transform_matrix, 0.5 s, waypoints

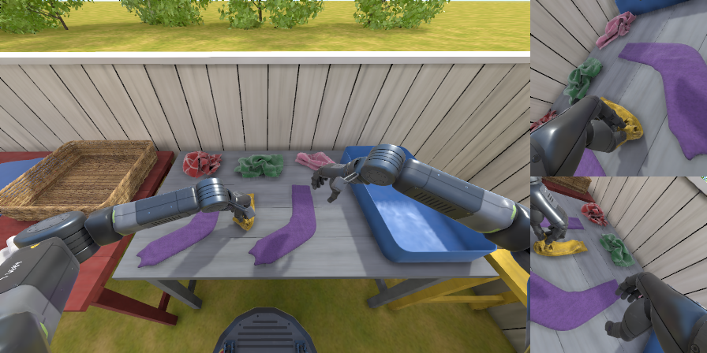R 469 -193 932, 0 0 -100, 87 50 0, 50, tips 15 14 125, 21 80 125, 4 79 125, -13 80 122, -27 82 109. L 435 81 830, -12 5 -99, -88 46 13, 0, tips 14 -39 124, 21 -54 127, 4 -53 125, -12 -47 122, -28 -49 109. Base. Head 0 43. Camera 95 -1 1386, 70 0 -71, 0 -100 0
right matrix: -0.496 0.869 0.001 0.469 0.869 0.496 0.003 -0.193 0.002 0.002 -1.000 0.932; gripper: 0.050; thumb: 0.015 0.014 0.125; index: 0.021 0.080 0.125; middle: 0.004 0.079 0.125; ring: -0.013 0.080 0.122; little: -0.027 0.082 0.109
left matrix: -0.464 -0.878 -0.116 0.435 -0.886 0.462 0.049 0.081 0.010 0.126 -0.992 0.830; gripper: 0.000; thumb: 0.014 -0.039 0.124; index: 0.021 -0.054 0.127; middle: 0.004 -0.053 0.125; ring: -0.012 -0.047 0.122; little: -0.028 -0.049 0.109
base: 0.000 0.000 0.000
head: -0.001 0.751

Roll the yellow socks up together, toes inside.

right matrix: -0.496 0.868 0.001 0.469 0.868 0.496 0.003 -0.193 0.002 0.002 -1.000 0.932; thumb: 0.015 0.014 0.124
left matrix: -0.430 -0.883 -0.189 0.439 -0.903 0.421 0.084 0.078 0.005 0.207 -0.978 0.832; thumb: 0.019 -0.073 0.106; index: 0.019 -0.031 0.116; middle: 0.004 -0.044 0.120; ring: -0.012 -0.048 0.122
